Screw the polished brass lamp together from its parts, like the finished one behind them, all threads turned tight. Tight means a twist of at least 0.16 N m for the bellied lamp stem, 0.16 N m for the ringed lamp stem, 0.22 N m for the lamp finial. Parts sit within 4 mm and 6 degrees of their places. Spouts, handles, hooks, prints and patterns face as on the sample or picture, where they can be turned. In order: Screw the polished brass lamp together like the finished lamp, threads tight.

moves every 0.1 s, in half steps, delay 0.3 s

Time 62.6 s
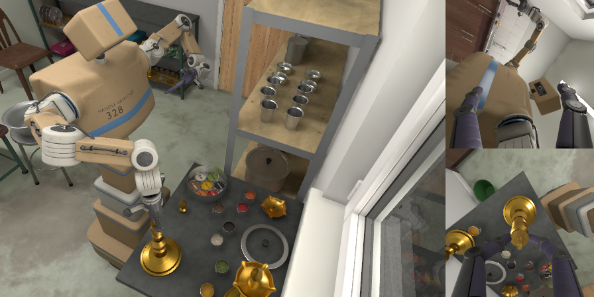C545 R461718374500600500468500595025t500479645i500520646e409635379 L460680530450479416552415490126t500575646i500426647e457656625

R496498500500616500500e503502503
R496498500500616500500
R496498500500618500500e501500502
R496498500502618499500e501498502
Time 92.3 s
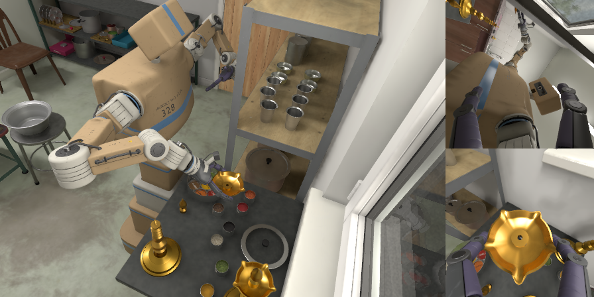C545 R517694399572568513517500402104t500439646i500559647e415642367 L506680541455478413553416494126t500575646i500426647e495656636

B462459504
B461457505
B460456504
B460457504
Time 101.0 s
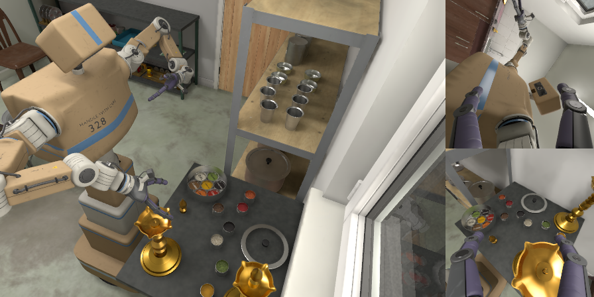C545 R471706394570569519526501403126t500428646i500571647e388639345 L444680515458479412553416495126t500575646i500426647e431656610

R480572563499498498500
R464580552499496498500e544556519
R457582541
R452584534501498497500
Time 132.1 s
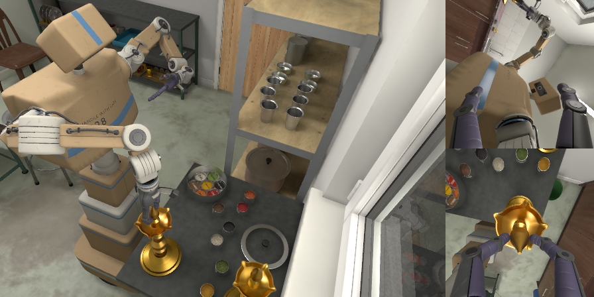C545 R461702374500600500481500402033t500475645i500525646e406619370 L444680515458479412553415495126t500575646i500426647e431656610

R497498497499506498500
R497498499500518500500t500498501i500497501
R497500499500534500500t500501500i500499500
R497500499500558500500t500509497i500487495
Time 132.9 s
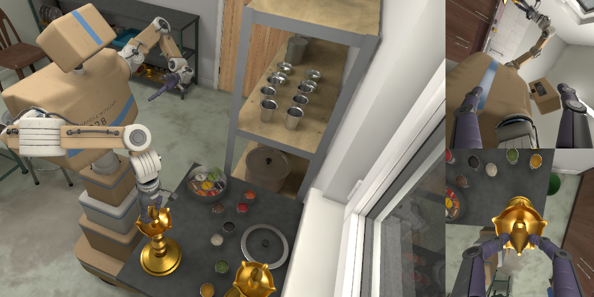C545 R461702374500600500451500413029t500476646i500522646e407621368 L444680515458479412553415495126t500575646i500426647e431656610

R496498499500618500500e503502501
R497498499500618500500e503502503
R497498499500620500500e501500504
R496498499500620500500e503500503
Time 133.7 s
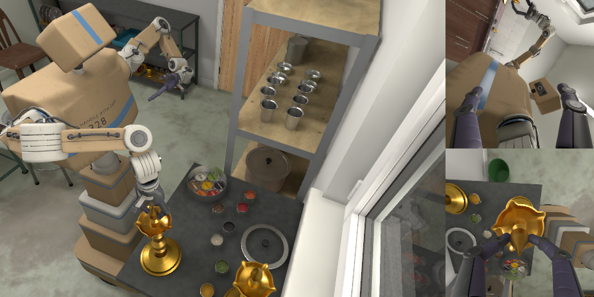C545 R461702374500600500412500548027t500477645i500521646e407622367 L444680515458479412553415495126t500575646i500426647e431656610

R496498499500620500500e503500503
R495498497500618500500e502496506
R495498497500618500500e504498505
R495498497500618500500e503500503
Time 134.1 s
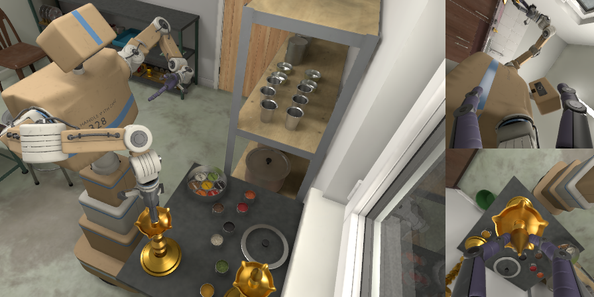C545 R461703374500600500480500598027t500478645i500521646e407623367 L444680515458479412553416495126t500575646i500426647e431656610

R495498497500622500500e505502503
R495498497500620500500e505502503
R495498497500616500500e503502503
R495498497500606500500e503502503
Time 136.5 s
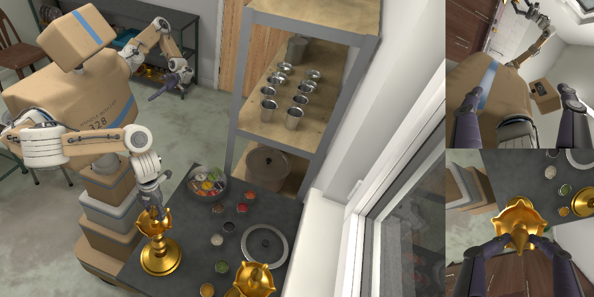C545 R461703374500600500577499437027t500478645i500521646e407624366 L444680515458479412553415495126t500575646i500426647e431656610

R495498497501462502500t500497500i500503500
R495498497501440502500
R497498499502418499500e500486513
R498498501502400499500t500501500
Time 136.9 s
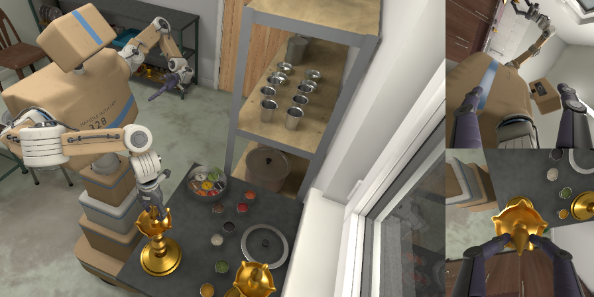C545 R461703373500600500585500448032t500476645i500524646e407623367 L444680515458479412553415495126t500575646i500426647e431656610

R496496501499388498500t500501500
R496498501499382498500
R497498499500388500500i500499500e502496508
R497498497500406500500e507504502
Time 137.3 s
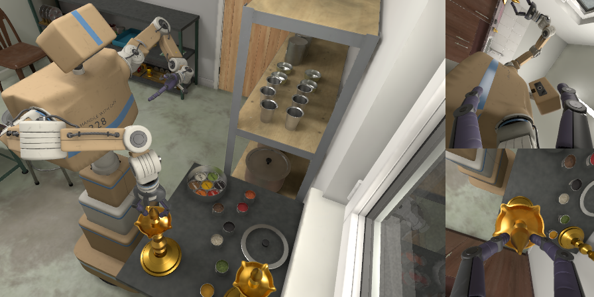C545 R461703374500600500599500514033t500475645i500525646e406620369 L444680515458479412553415495126t500575646i500426647e431656610

R497498499500432500500
R496498499500462500500
R496498499500486500500
hold
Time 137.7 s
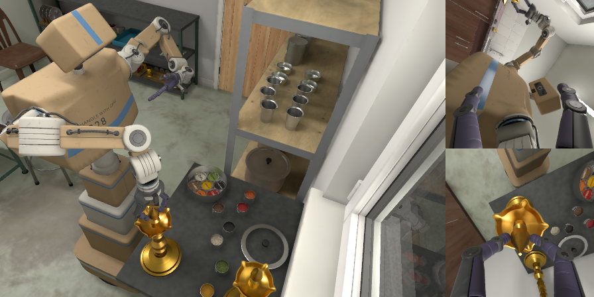C545 R461703374500600500568500573033t500475645i500525646e406620369 L444680515458479412553415495126t500575646i500426647e431656610

hold
R497498499500504500500t500503501i500495500
R496498499500506500500
R496498499500508500500t500501500i500501500
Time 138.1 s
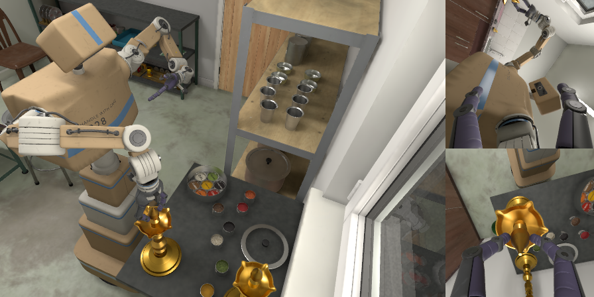C545 R461703374500600500563500578033t500475645i500525646e406619369 L444680515458479412553415495126t500575646i500426647e431656610

R496498499500512500500t500508497i500488496
R497500499500518500500t500516493i500475490
R497500499500522500500t500523490i500465484
R497498499500524500500
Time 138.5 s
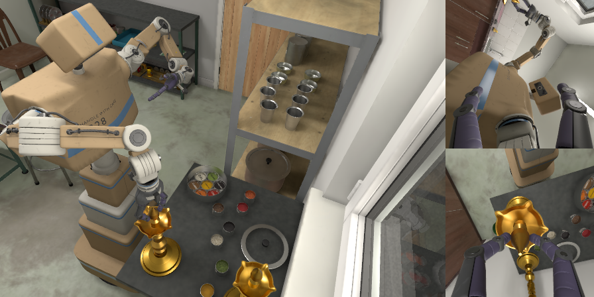C545 R461702374500600500568500574031t500477646i500524647e406620369 L444680515458479412553415495126t500575646i500426647e431656610

R497498497500524500500t500517494i500474490
R497498497499524498500t500510497i500484495
R497498497499524498500t500509497i500485495
R497498497500524500500t500512496i500481493
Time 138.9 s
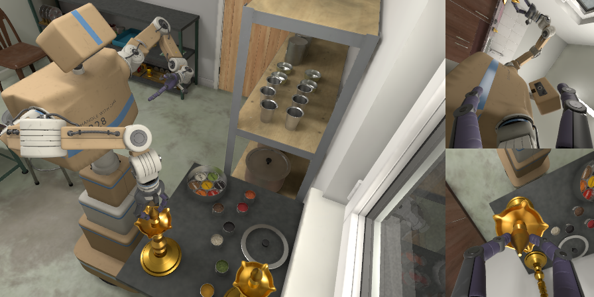C545 R461703374499600500579501561028t500478645i500522646e407621369 L444680515458479412553415495126t500575646i500426647e431656610

R497498497500524500500t500515495i500477492
R497498499500524500500t500517494i500474490
R497498497500524500500t500519492i500471487
R497498497500524500500t500521491i500468485
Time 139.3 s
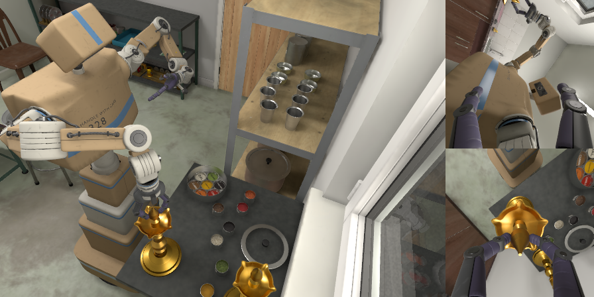C545 R461702374500600500588500547028t500478645i500523646e407622368 L444680515458479412553415495126t500575646i500426647e431656610

R497498497500524500500t500522490i500467484
R497498497500524500500t500522491
R497498497500524500500
hold
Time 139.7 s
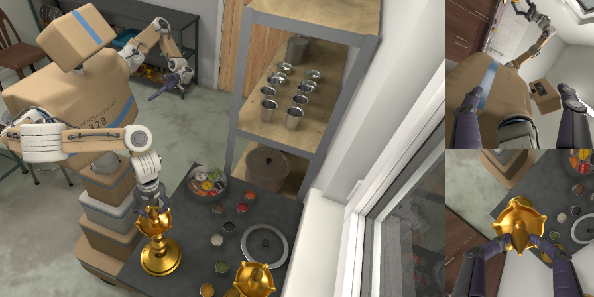C545 R461703374500600500595500531027t500478645i500522646e407623367 L444680515458479412553415495126t500575646i500426647e431656610

R497498497500506500500
hold
hold
R497498497499510498500
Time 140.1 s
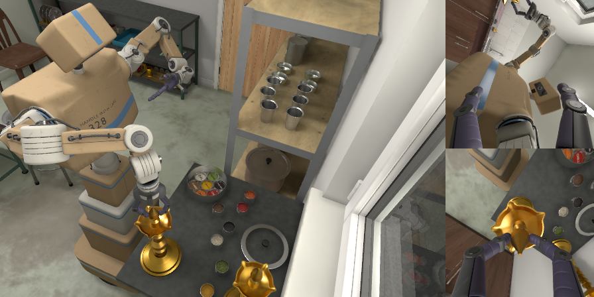C545 R461703374500600500598500521027t500478645i500522646e407623367 L444680515458479412553415495126t500575646i500426647e431656610

R497498497499520498500e499494504
R495498497500524500500
R496498499500526500500
R496498499500526500500e504498505
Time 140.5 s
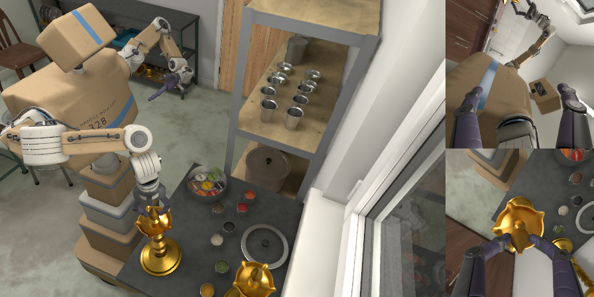C545 R461703374500600500599500514027t500478645i500522646e407623367 L444680515458479412553415495126t500575646i500426647e431656610

R496498499500524500500
R496498499500492500500
hold
hold
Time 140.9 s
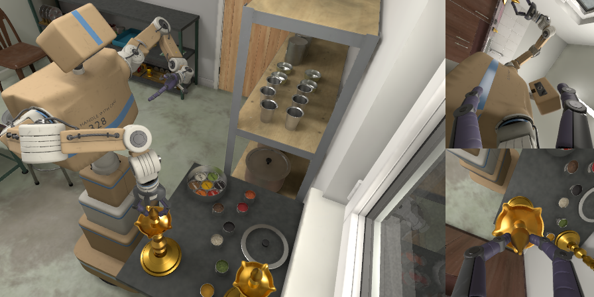C545 R461702374500600500600500498027t500479645i500522646e407622367 L444680515458479412553415495126t500575646i500426647e431656610

hold
hold
R497498499500490500500
R497498499500480500500
R497498499500476500500
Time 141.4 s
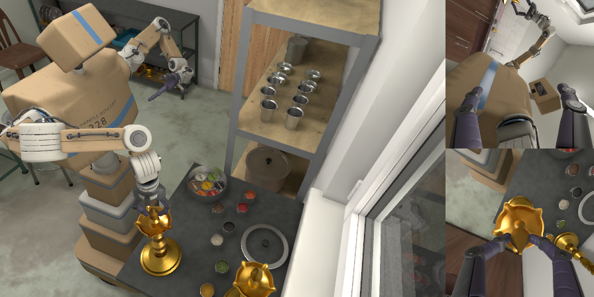C545 R461702374500600500600500505027t500479645i500522646e407622367 L444680515458479412553415495126t500575646i500426647e431656610

R496498499500476500500
R496498499500484500500
hold
hold
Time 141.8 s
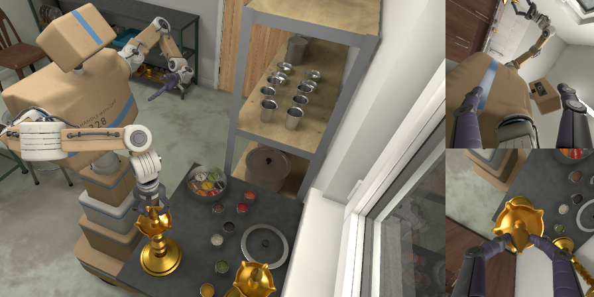C545 R461702374500600500598500518027t500479645i500522646e407621368 L444680515458479412553415495126t500575646i500426647e431656610

R496498499499506498500
R497498499499516498500
R497498499500522500500
R497498499502522499500
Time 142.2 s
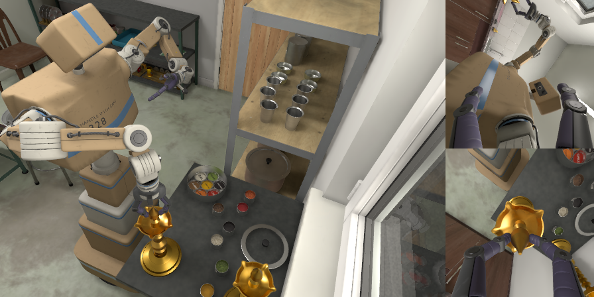C545 R461702374500600500598500520027t500479645i500522646e406621368 L444680515458479412553415495126t500575646i500426647e431656610

R496498499502522499500
R496498499500522500500
R497498499500514500500
hold
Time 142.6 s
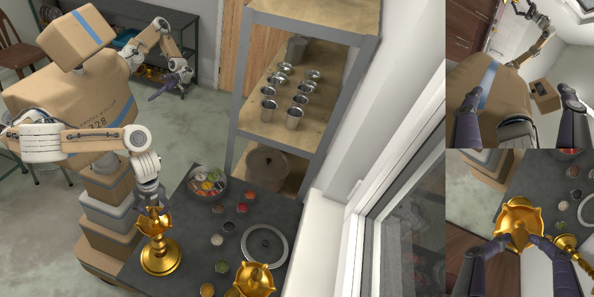C545 R461702374500600500600499504027t500479645i500522646e406622367 L444680515458479412553415495126t500575646i500426647e431656610

R496498499500504500500
hold
R497498499500502500500
hold
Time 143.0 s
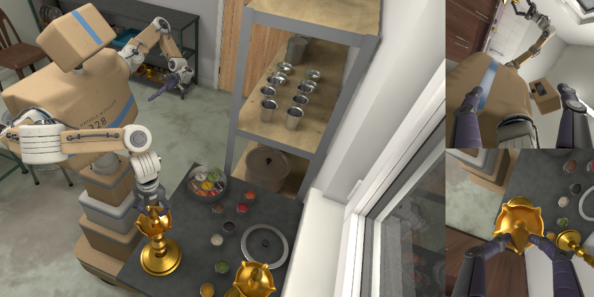C545 R461702374500600500600500499027t500479645i500522646e407622367 L444680515458479412553415495126t500575646i500426647e431656610

hold
Rt500517494i500475490
Rt500506498i500491497
Rt500499500i500501500
Rt500497500i500503500
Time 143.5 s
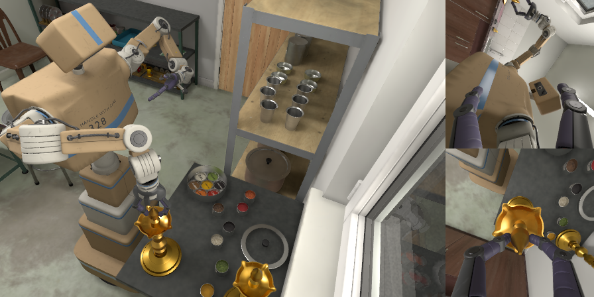C545 R461702374500600500600500499028t500478645i500522646e407623367 L444680515458479412553415495126t500575646i500426647e431656610

Rt500495500i500505500
Rt500482500i500517500
Rt500480500i500519500
Rt500485500i500515500
Rt500494500i500507500
hold
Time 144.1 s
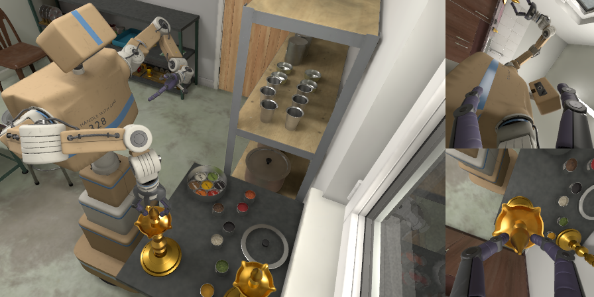C545 R461702374500600500600500498041t500471646i500528646e407623367 L444680515458479412553415495126t500575646i500426647e431656610

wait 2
R496496499
R496488499
R496478499
R493462498e494472519
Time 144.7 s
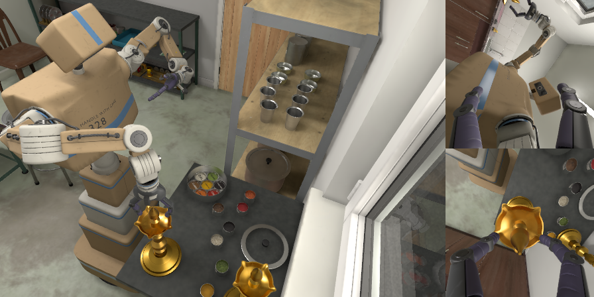C545 R461702374500600500600500498070t500456646i500543646e407623367 L444680515458479412553415495126t500575646i500426647e431656610

R491448497e485462524
R478432497500500494500e465458509
R463428495502500487500e440462484
R437446489503500482500
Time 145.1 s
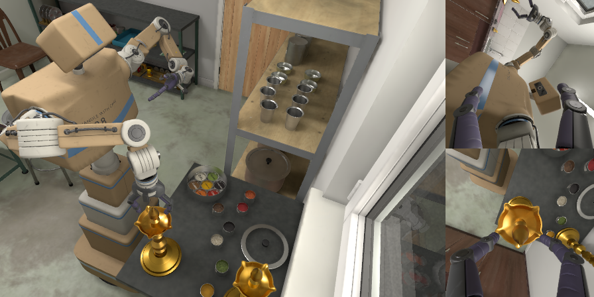C545 R460697373500600500600500498070t500456646i500543646e406620369 L444680515458479412553415495126t500575646i500426647e431656610

R417464483504500480500
R415480483505500482500
R424486487503500484500
R439488492502500487500
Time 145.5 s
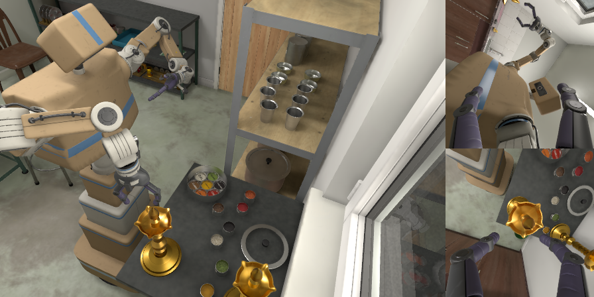C545 R451684372511599501599489498070t500456646i500543646e392612364 L444680515458479412553415495126t500575646i500426647e431656610

R452490494503500491500
R465494495503500495500
R478496497501500497500
hold
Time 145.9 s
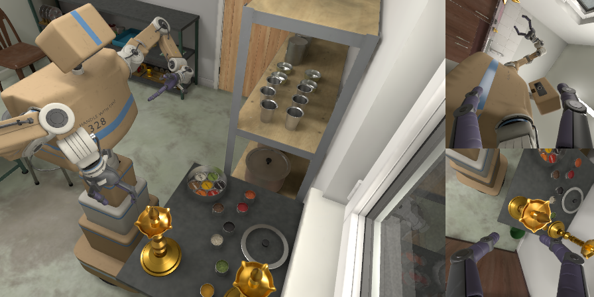C545 R436681370524597503597476497070t500456646i500543646e368617351 L444680515458479412553415495126t500575646i500426647e431656610

hold
hold
hold
R496498499
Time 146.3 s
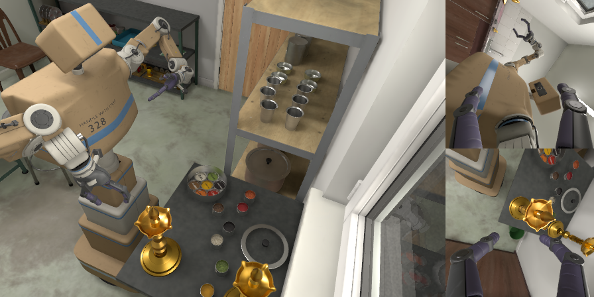C545 R434681369525597504597475497070t500456646i500543646e365618349 L444680515458479412553415495126t500575646i500426647e431656610

hold
hold
hold
hold
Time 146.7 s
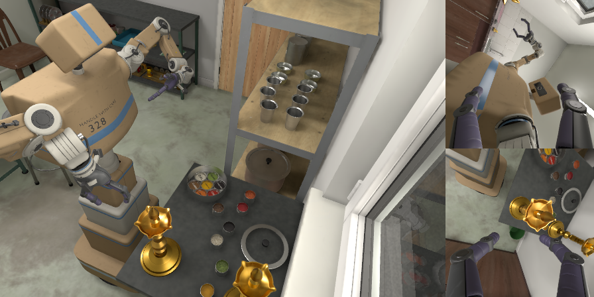C545 R434681369525597504597476497070t500456646i500543646e365618349 L444680515458479412553415495126t500575646i500426647e431656610

hold
hold
hold
hold
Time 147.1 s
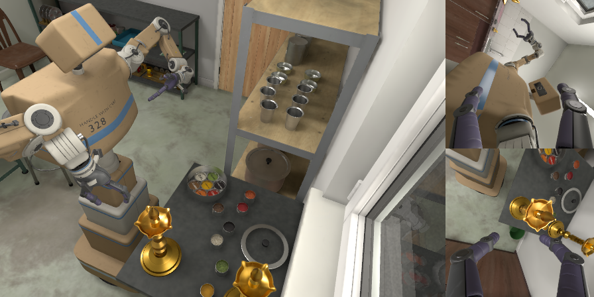C545 R434681369525597504597476497070t500456646i500543646e365618349 L444680515458479412553415495126t500575646i500426647e431656610

done
